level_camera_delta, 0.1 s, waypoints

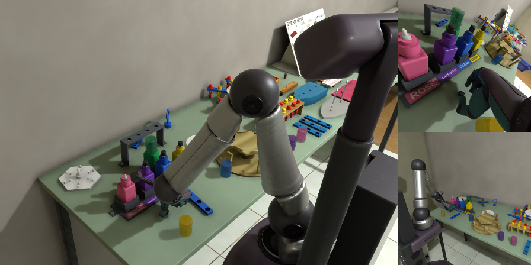R -54 859 842, -17 98 6, 32 0 95, 14, tips 17 26 106, 17 68 108, 6 43 74, -10 40 66, -22 39 60. Base. Camera 880, 3 56 83, 100 -5 0

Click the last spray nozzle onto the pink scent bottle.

R498522500500500500501t500500500i500499500m500501500r500500500l500500500 B500500500
